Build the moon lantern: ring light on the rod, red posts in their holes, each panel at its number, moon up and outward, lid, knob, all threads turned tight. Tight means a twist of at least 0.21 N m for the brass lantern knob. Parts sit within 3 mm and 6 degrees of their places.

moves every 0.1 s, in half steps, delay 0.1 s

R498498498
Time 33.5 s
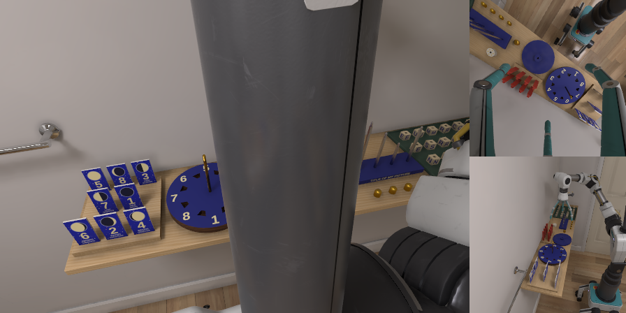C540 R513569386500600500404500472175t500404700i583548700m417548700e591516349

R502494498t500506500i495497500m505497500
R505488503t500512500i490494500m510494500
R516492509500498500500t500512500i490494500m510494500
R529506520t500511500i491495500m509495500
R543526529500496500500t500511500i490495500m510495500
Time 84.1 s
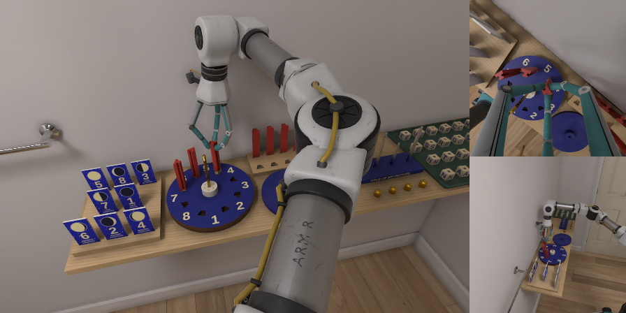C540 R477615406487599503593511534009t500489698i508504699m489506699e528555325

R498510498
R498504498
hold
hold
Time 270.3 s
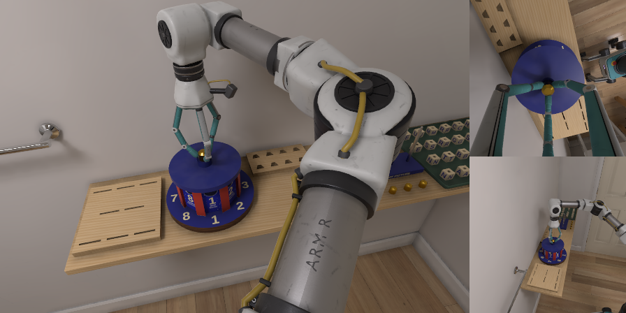C540 R473606386500600500433500426022t500483698i516508699m486510699e532544319

Rt500517494i475489490m520484491
R499496496i473491490
Rm518483491
Ri473492490m518482491
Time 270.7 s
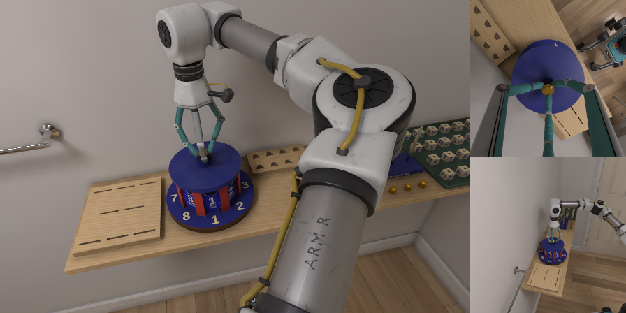C540 R473607386500600500420500440021t500483698i516507699m487510699e531543319

hold
Rt501525490i463486483m528477485
Rt501527489i461484481m531475483
R498496498500522500500t501528489i460484481
R499496496500562500500t501527489
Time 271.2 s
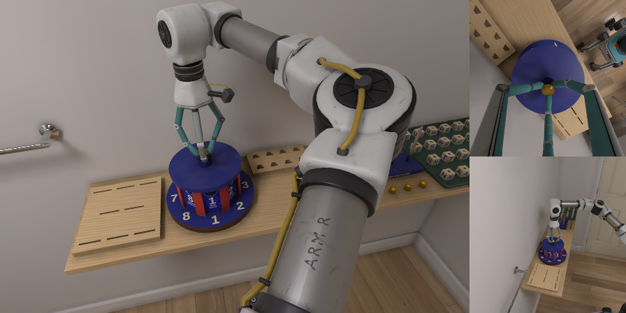C540 R473607386500600500420500439021t500484698i516507699m487510699e532543319

R499496496500588500500
R499496496500590500500
R498496498500568500500t501527489i460485481m530473482
R497496495500540500500t501527489i459486480
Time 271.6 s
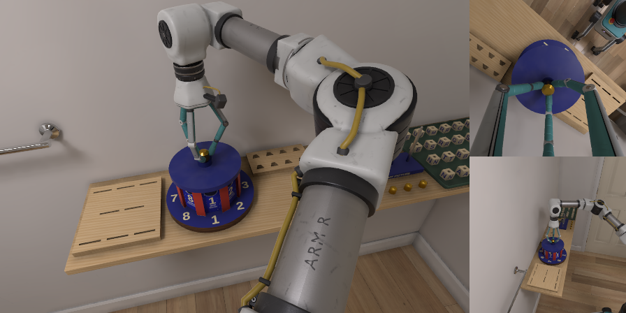C540 R473607386500600500403500474021t500484698i516506699m487511699e532543319

R497496495i458488481m528470483
Rt501527489i458490481m528468482
hold
Rt501527489i458492482m527467482
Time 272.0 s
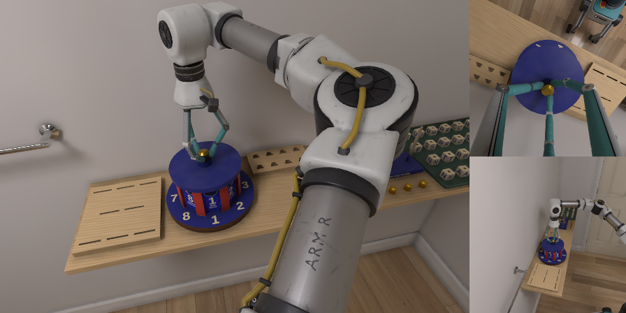C540 R473607386499600500400499491020t500484698i516504698m488512699e532543319

R498496500500504498500
R498496500500522498500t501527489i458493481m527465481
R498496500500538498500
R498496500500536500500t501527489i457494481m526464481
R498496500500524500500t501527489i457495481m525463481
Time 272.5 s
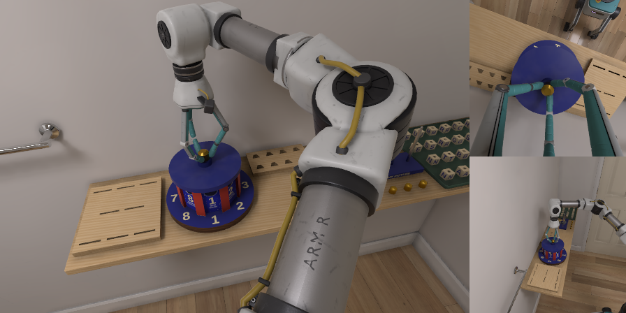C540 R473607386500600500400500503020t500484698i516504698m488512699e531542319

Rt501527489i457497481m525462481
Rt501527489i456498481m524461481
Rt501527489
Rt501527489i456499481m524460480
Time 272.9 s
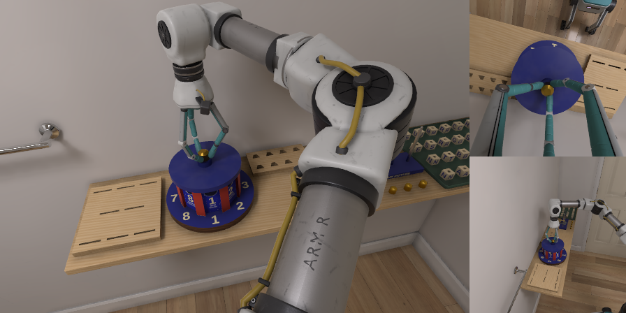C540 R473607386500600499400500510020t500483698i515504698m487512699e531542319

R498494500502494500500t501514495i479495492m516481492
R498494500502482500500t500500501i500499500m501500500
R500496500502476500500t500499500i501501500m499500500e498498502
Rt500499500i500502500m498501500
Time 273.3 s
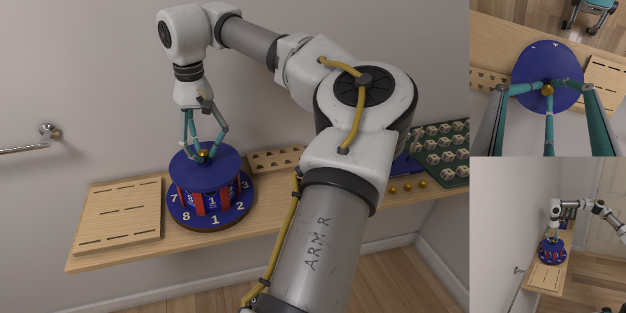C540 R473606386500600500400500504024t500481699i517503699m487513699e531542319

Rt500499499i500502500m498501500
Rt500498500i500501500m498501500
R498494498t500492500i506506500m493502500
R498486498t500493501i506509500m493501500
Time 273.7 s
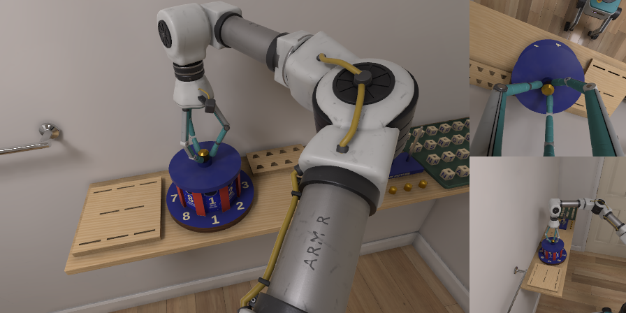C540 R473606386500600500400500498029t500479698i519505699m484514699e531541318

R499472496i505508500m494500500
R499456496500504500500i501503500m497499500
R499432496500510500500
R498404498500516500500
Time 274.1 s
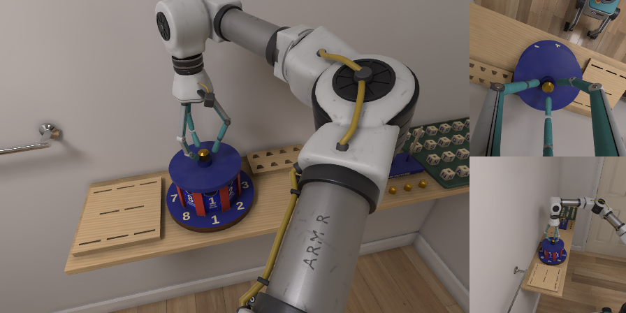C540 R473602386500600500400500500042t500473699i525514699m477514699e531540318

R496396497500518500500
R497408495500514498500
R499436496500510498500
hold
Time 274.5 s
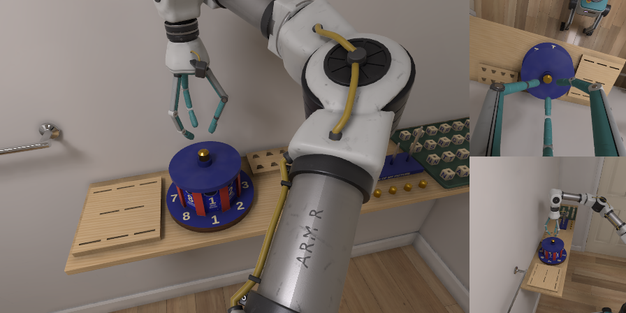C540 R473587386500600500400500509042t500473699i524514699m477514699e527535317

R498484498
hold
hold
R498498498500500500500
hold
